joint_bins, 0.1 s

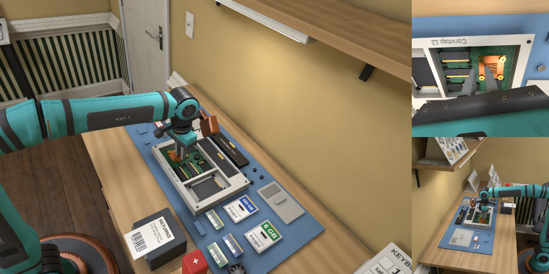R joints 17 -3 102 0 81 -12, 601 -168 66, 0 0 -100, 8 100 0, 19. Base. Camera 134 -617 743, 60 44 -67, 65 -75 8

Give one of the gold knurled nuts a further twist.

128 126 130 128 126 97 45 128 128 128
